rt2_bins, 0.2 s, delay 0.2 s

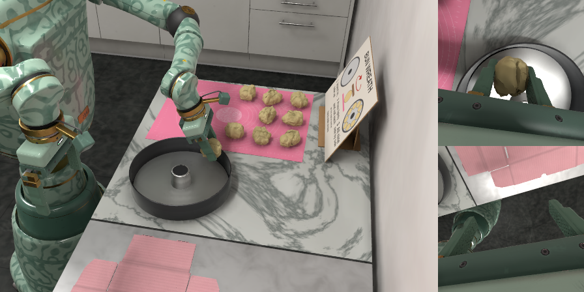R 342 -418 308, 0 0 -100, 0 -100 0, 110. L 514 -8 90, 38 5 -92, 10 -100 -1, 42. Base. Camera 794 -999 964, -20 74 -64, 97 26 0

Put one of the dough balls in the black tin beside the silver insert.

0 128 128 128 128 128 128 0 128 127 110 128 128 128 158 128 128 128
